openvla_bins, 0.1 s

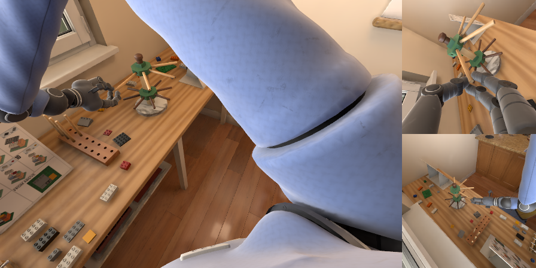R -373 -176 736, 17 -33 93, 38 89 25, 0, tips 0 -10 176, 15 14 179, -15 2 175. Base. Camera 688, 0 -65 -76

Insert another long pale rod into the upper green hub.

129 128 128 128 128 128 0 128 128 128 128 128 128 128 128 128 128 128 128
